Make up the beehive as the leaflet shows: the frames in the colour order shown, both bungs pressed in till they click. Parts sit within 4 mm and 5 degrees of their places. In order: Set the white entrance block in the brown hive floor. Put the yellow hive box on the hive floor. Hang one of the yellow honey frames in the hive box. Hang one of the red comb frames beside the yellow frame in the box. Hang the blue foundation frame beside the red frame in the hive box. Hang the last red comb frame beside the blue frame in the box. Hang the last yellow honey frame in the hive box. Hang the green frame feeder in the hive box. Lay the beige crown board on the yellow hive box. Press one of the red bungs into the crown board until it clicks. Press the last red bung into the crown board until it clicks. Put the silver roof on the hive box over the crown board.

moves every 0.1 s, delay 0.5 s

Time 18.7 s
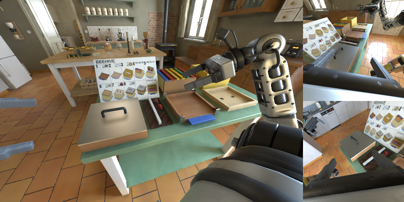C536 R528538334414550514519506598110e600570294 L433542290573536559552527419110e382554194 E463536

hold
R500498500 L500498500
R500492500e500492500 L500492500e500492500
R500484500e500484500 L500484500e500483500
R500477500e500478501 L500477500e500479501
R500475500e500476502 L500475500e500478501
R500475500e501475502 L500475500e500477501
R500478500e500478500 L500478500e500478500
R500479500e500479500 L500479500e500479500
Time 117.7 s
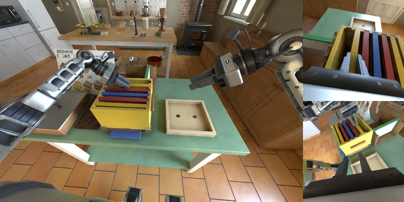C546 R535555324428564525533500595032e609562263 L470583358576565499494506400020e402563292 E509546

L500500500499500500504
hold
hold
L500499500
L500489500
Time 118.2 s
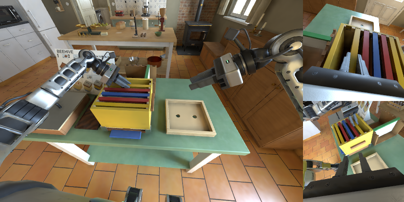C546 R535555324428564525533500595032e609562263 L470583358575566496494501400020e404562294 E509546

L500477501
L500470506497497501500
L501470511492493502503
L505478520490489503500
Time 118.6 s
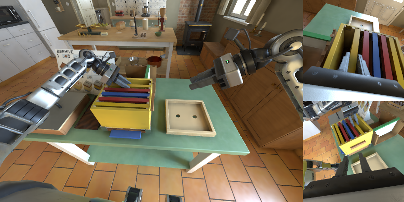C546 R535555325428564525532500595032e609562264 L470583358575566495494500400024e404562295 E509546

L508486528490487503503
L510493533491485502500
L511498534492483502500
L511502533494482503500
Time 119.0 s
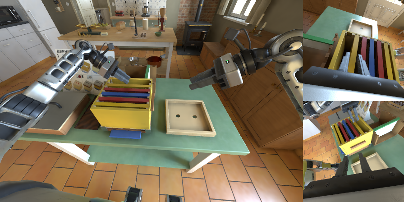C546 R535555325428564525533500595032e609562264 L470573360575566495497497400024e405559297 E509546

L512503532496481503503
L512505531498481502500
L512506530499481502500
L511507529501481502500
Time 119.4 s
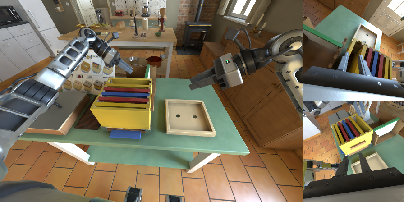C546 R535555325428564525533500595032e609562264 L474568372573569500518482403028e413552305 E509546

L511506528502481502500
L510508525502481502500
L511508524503482503500
L510508522504482503500
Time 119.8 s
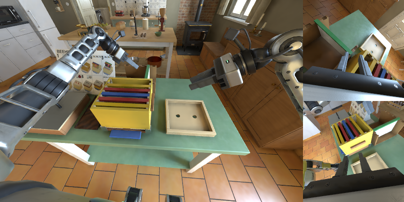C546 R535555325428564525533500595032e609562264 L479569386568572515544477413031e421548310 E509546

L509508521504481502500
L509510519505482502500
L509510518505482503500
L509510515505482503500
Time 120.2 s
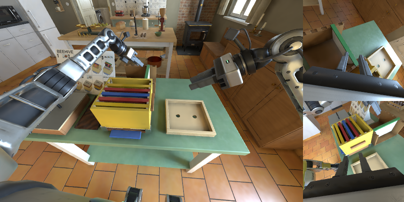C546 R535555325428564525533500595032e609562264 L484573397558573535567480429031e427547312 E509546

L507510514506482503500
L506513512506483503500
L505514510505483503500
L503514507505483503500
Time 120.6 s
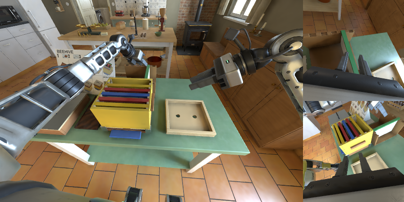C546 R535555325428564525533500595032e609562264 L488576405546573551583486446031e432547313 E509546

L501514504505484503500
L500514502504488502500
L500513501503493501500
L500508500
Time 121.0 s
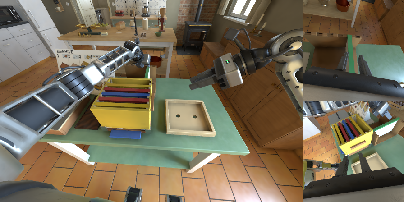C546 R535555325428564525533500595032e609562264 L491582412524569568596494472031e439548313 E509546

hold
hold
hold
L500504500500499500500
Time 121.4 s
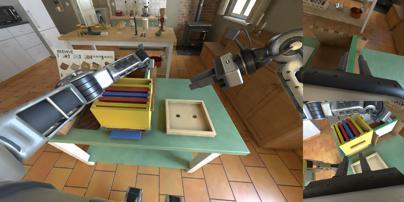C546 R535555325428564525533500595032e609562264 L492588414507565576600499492031e447550313 E509546

L500508500
L500511500e502499501
L500510500e500497501
L499505500e500499501
hold
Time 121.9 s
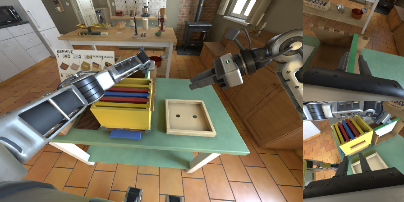C546 R535555325428564525532500595032e609562264 L492589414506564576600499493031e448551312 E509546

hold
L500500500500500500469
hold
hold
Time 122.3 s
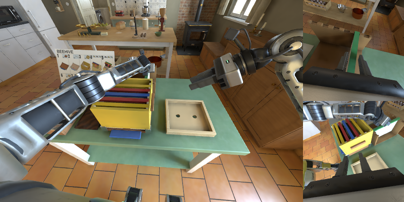C546 R535555325428564525533500595032e609562264 L492593414505564576600499494031e448551312 E509546

hold
hold
hold
L500498500
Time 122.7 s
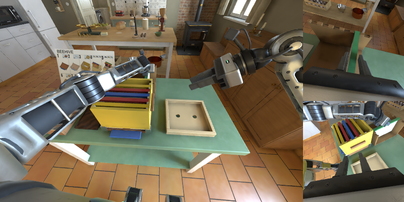C546 R535555325428564525532500595032e609562264 L492593414505564576600499494019e448551312 E509546

L500488500
L500473500
L500459500
L500449500
L500445500
L500446500
L501452499500503500500
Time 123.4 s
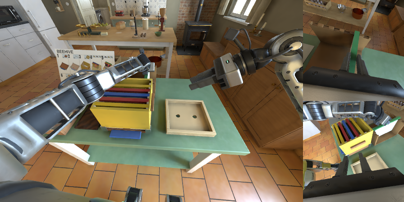C546 R535555324428564525533500595032e609562263 L492590414505564576600499494019e448551313 E509546

L501460498500508500500
L498470495500513500500
L496478491500517500500
L493483487500519500500
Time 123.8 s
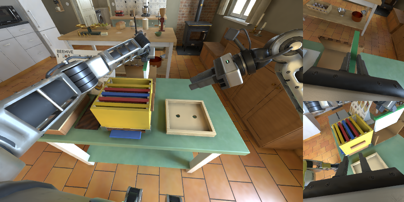C546 R535555325428564525532500595032e609562263 L492571414505564576600499494019e445542315 E509546

L492487484501519500500
L491491482501519500500
L491492481500519500500
L490494480499520500500
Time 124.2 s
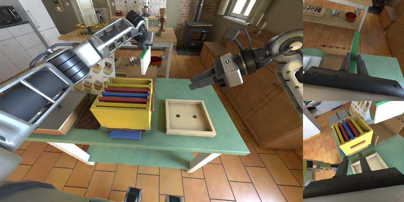C546 R535555325427564525532500595032e608562263 L492553412514565575598499483019e441534315 E509546

L490495479500520500500
L490496478500519500500
L489497478500519500500
L490497478500519500500
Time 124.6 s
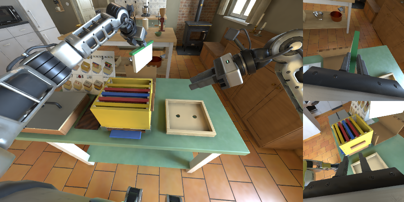C546 R535555325427564525532500595032e609562263 L488547405537564568588500452019e428535313 E509546

L490497478500519500500
L490498477499519500500
L489498476499519500500
L489498476500519500500
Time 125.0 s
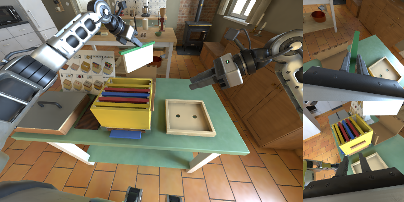C546 R535555325427564525532500595032e609562263 L483544395555564554570500429019e418537310 E509546

L489498476500520500500
L489499476500520500500
L490500476500519500500
L491503477500518500500
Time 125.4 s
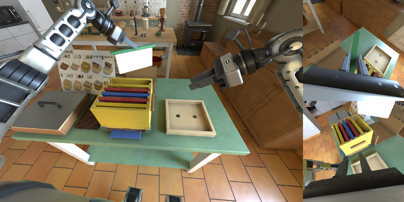C546 R535555325427564525532500595032e609562263 L479543385568564536547500412019e412539308 E509546

L492507479500518500500
L495511486500513500500
L498512494500508500500
L499507498
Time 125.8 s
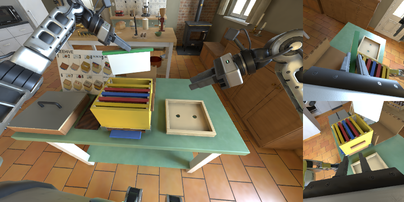C546 R535555325428564525532500595032e609562263 L474543375575564514519500402019e410539306 E509546

hold
L500500500
hold
L500502500
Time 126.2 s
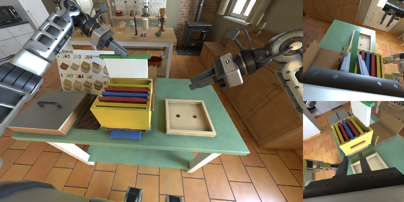C546 R535555325428564525532500595032e609562263 L471546367577564497496500400019e409540306 E509546

L500512500499500500500
L500525501498501500500
L499538501496501501500
L500544500494500502500
L500542500494499502500
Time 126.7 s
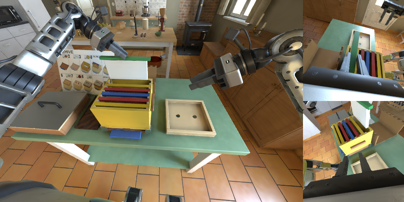C546 R535555325428564525533500595032e609562263 L471547367577564496494500400019e409541306 E509546

L500536500494500502500
L499526500
L500517499
L500508499
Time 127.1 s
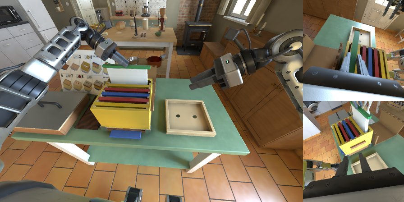C546 R535555325428564525533500595032e609562263 L471560367576565492493496400019e410545305 E509546

hold
hold
L499503501
L499506501500499500500
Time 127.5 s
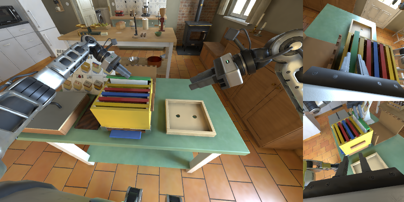C546 R535555325428564525533500595032e609562263 L471574367575566488494489401019e412550305 E509546

L501505500
L502502500500500499500
L502501500
L501501500500500498500
L500501500
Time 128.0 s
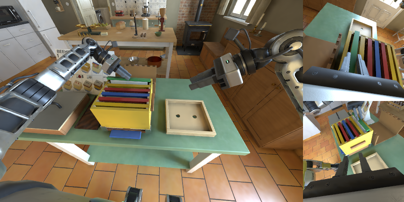C546 R535555325428564525533500595032e609562264 L470576367574566488494489401019e412551305 E509546

L499501500
L499500501
L499500502
L500501502501500499500
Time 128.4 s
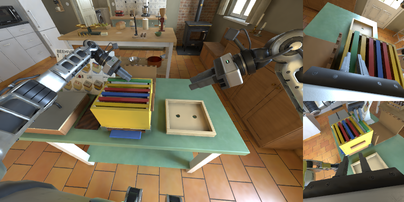C546 R535555325428564525533500595032e609562263 L471578367575565488494489401019e412552304 E509546

L500502501502500499500
L500501500505499500500
L499501499506499500500
L499502499506500500500
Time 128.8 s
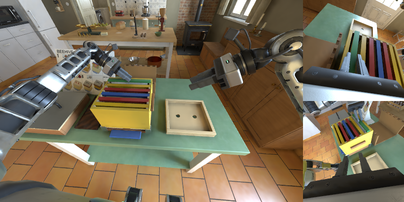C546 R535555325428564525532500595032e609562264 L471578367576564489494489401019e412552304 E509546

L500501499504500500500
L500500499502500500500
hold
L500500500
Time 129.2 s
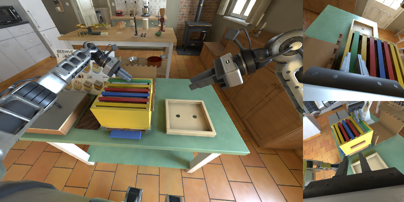C546 R535555325428564525533500595032e609562264 L471579368576564491494493400019e411553303 E509546

hold
R500502500 L500500500500500500510
R503510497500499500500 L500500500500500500505
R506522495500497500500 L500498500
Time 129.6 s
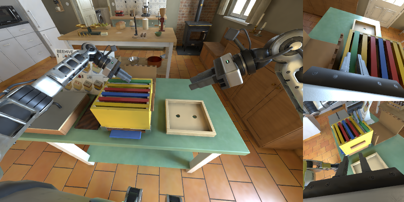C546 R535555325428564525532500595032e609562263 L471579367576564495494499400019e408554301 E509546

R509534493500495501500 L499490500
R511543491500494501497 L495481499
R512547489500494501500 L482479496500498499500
R512549489501494501500 L468483493500497498500
R512549489501494501500 L457489490500496497500
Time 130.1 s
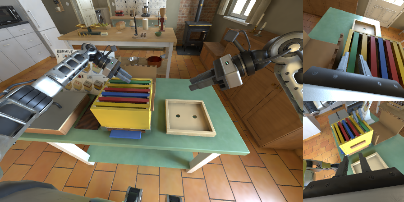C546 R535557324427564524532500595032e609563262 L471579367577564495494499400024e408554301 E509546

R512549489500494500500 L450494489500495497500
R512549489500494500500 L447497488500494497500
R512548489500493500500 L447499488501494497500
R511543490500494500500 L447500487501494497500
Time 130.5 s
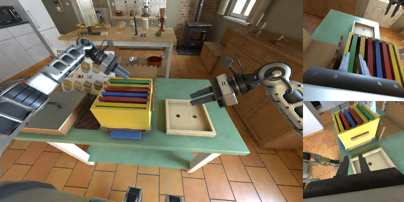C546 R540575320425563518524501597029e611569252 L467573367577564496495499400024e405552301 E509546

R509537492500495501500 L447500487500494497500
R505528495 L446501487500494497500
R502519497500499500500 L447501488500495497500
R501510499 L452500489500495498500
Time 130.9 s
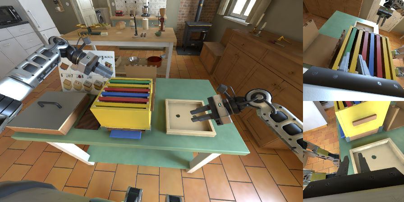C546 R545596315423562512515500599029e611574242 L446569362580561502503500400024e393551291 E509546

L459499491500495498500
L469499493
L479499495
L490500498
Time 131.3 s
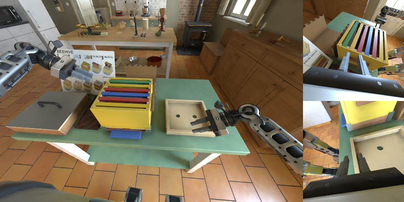C546 R549612312421561506508500600029e609578239 L423569356582557511513500401024e383548279 E509546

L497500499
L500500500
hold
R500501500
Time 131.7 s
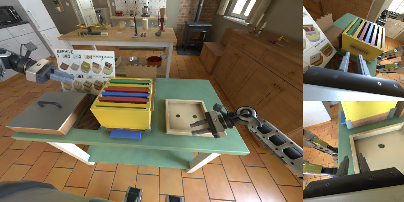C546 R549615312421561506507500600029e609579238 L404569352583554516519500402024e380545275 E509546

R500507500500499499500
R500515501
R499519501
R499519500
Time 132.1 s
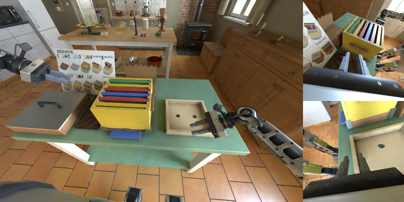C546 R549615312421561506507500600029e609579238 L402569352582554516519500402024e380545275 E509546

R500512500
hold
hold
R500500499500500500471
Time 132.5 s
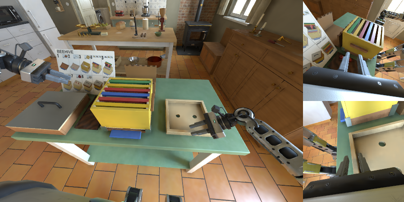C546 R549619312422562505507500600029e608579239 L402569352582554516519500402024e380545275 E509546

hold
hold
hold
hold
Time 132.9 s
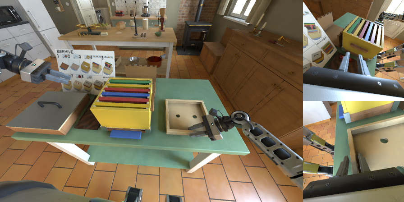C546 R549623312422562505506500600029e607581239 L402569352582554516519500402024e380545275 E509546

hold
R500498500
R500490500
R500479500
R499466501e507493500
R497455501e508491501
R495449500
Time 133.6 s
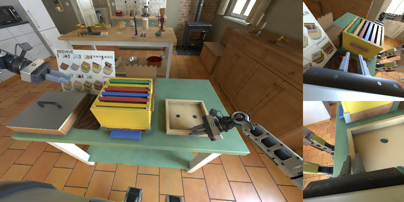C546 R549623312422562505507500600015e607581239 L402569352582554516519500402024e380545275 E509546

R492447500
R488447499
R484448500
R479451500
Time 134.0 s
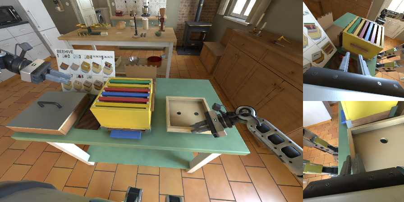C546 R549613312422562504507501600015e609579239 L402569352582554516519500402024e380545275 E509546

R473453501
R466458501
R460464502
R455472503
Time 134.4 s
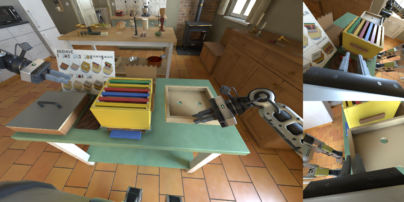C546 R544590311422563504507501600015e612573243 L402569352582554516519500402024e380545275 E509546

R451479504
R449486504
R447492504
R447497504
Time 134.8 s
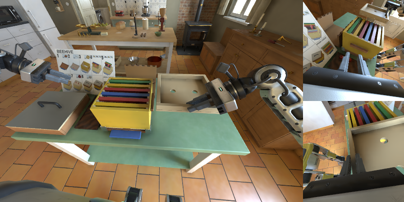C546 R531571312422563504507501600015e610569254 L402569352582554516519500402024e380545275 E509546

R447499505e462503524
R447502505
R448505505
R451507505
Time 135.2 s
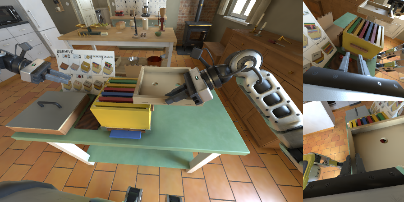C546 R513564313422562504506501600015e599568269 L402569352582554516519500402024e380545275 E509546

R456507505
R463508504
R471509504
R482510503
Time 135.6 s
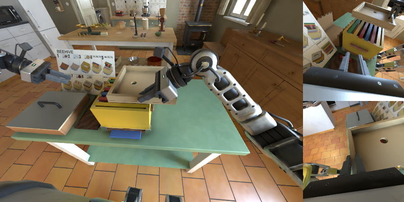C546 R489563315422562504506501600015e583569281 L402569352582554516519500402024e380545275 E509546

R492511502
hold
R501502500
hold
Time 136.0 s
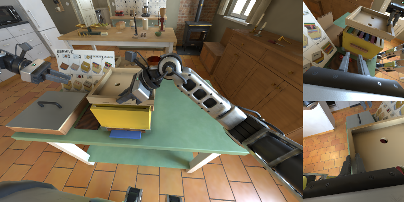C546 R468567317422562504506501600015e568568286 L402569352582554516519500402024e380545275 E509546

R500500500502500500500
R500499500
R500499500
R501501500503500500500
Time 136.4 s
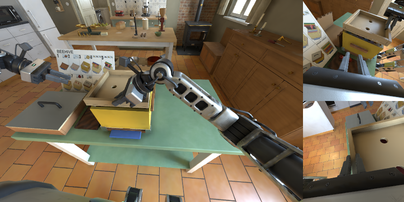C546 R464571317422562504506501600015e564569286 L402569352582554516519500402024e380545275 E509546

R501504501504500500500
R501507500
R501508500502500500500
R500508500
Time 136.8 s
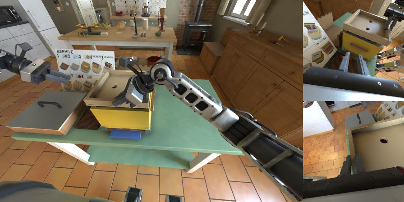C546 R464571317422562505506501600015e565570286 L402569352582554516519500402024e380545275 E509546

R500508501
R501505500
R501501500
R500500500502500500500
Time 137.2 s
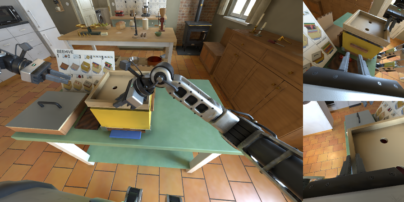C546 R464573317422562506506498600015e565571285 L402569352582554516519500402024e380545275 E509546

hold
R500500500500500500513 L501501501500499500500
L505508505499494500500
R500499500 L510516510499489501506
